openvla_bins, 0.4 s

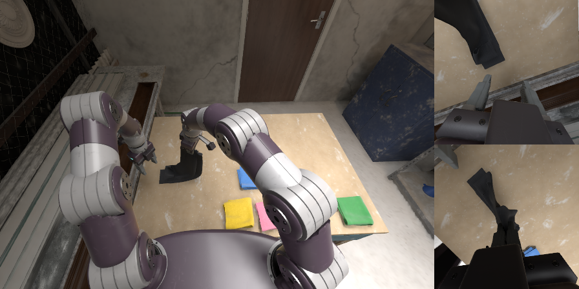R -113 24 808, -14 48 86, 37 -78 50, 7. L -303 96 822, 2 68 73, -48 65 -59, 60. Base. Head 0 52. Camera 1687, 0 -62 -79

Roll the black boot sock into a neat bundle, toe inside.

142 113 107 132 110 93 19 128 128 128 128 128 128 162 128 128 128 128 128
